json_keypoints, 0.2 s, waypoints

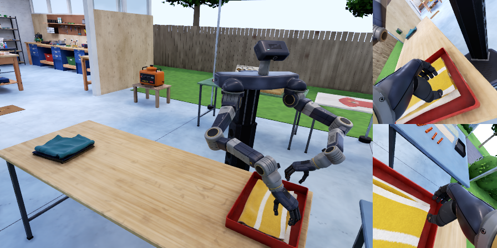R 645 -193 917, -3 -2 -100, 75 66 -3, 43, tips 15 18 124, 21 76 125, 4 76 125, -13 77 121, -28 78 109. L 424 34 918, -8 -8 -99, 69 71 -11, 43, tips 14 -18 124, 21 -76 125, 4 -76 125, -13 -76 122, -28 -78 109. Base. Camera 1284 -818 1627, -89 26 -37, 26 96 4
{"right": {"points": [648.1, -190.5, 1037.0, 621.1, -213.8, 918.2, 668.3, -171.8, 916.0], "thumb": [14.8, 18.0, 124.2], "index": [21.2, 76.3, 125.1], "middle": [3.8, 76.2, 125.2], "ring": [-12.8, 76.8, 121.4], "little": [-27.6, 78.4, 109.5]}, "left": {"points": [433.3, 44.0, 1037.4, 445.6, 56.6, 914.7, 402.4, 12.0, 921.7], "thumb": [14.5, -18.3, 124.1], "index": [21.4, -75.7, 125.0], "middle": [3.9, -75.8, 125.1], "ring": [-12.7, -76.2, 122.0], "little": [-27.5, -78.3, 109.0]}, "base": [0.0, 0.0, 0.000]}

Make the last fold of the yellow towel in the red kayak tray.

{"right": {"points": [643.9, -191.1, 1042.0, 615.9, -215.4, 923.2, 665.1, -171.6, 921.0], "thumb": [14.8, 16.0, 124.2], "index": [21.2, 78.3, 125.1], "middle": [3.8, 78.2, 125.2], "ring": [-12.8, 78.8, 121.4], "little": [-27.6, 80.4, 109.5]}, "left": {"points": [431.0, 44.3, 1042.9, 444.7, 59.3, 920.1, 400.3, 11.2, 926.9], "thumb": [15.5, -15.3, 124.1], "index": [21.4, -77.7, 125.0], "middle": [3.9, -77.8, 125.1], "ring": [-12.7, -78.2, 122.0], "little": [-27.6, -80.3, 109.0]}, "base": [-0.2, -0.1, 0.000]}
